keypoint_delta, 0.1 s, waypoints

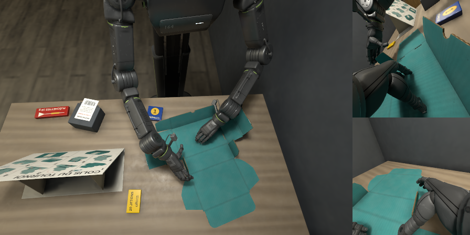R 82 755 146, 66 70 27, 28 10 -96, 81, tips 13 -31 89, 18 110 90, 3 111 91, -11 111 87, -26 105 70. L 173 816 300, -1 100 -1, 80 1 60, 80, tips 12 7 104, 18 -82 106, 3 -91 104, -10 -86 102, -24 -85 87. Base. Camera 829, 4 90 43, 100 -4 0

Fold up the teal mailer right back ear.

R498527504501501500501501499t500500500i500499500m500500500r500500500l500501499 L502512500490499495512501514t501481503i500505501m500507502r500500500 B501500500
